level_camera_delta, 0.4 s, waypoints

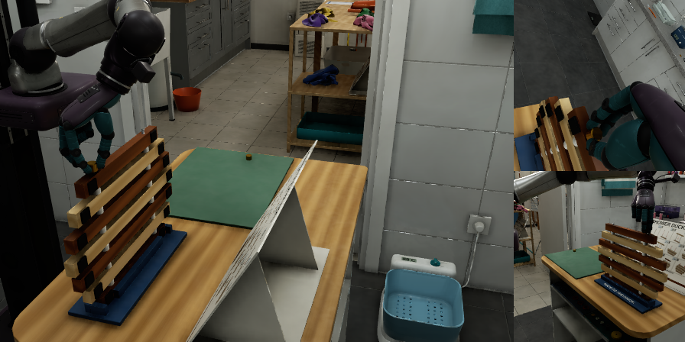R -286 390 833, 1 100 -1, -89 1 -45, 8, tips 15 34 124, 25 57 126, 6 58 125, -10 42 56, -22 42 51. Base. Camera 689, 0 44 90, 100 0 0

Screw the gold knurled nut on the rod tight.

R499499501501535501492t502514496i497491497m500494497r500500500l500500500 B500500500
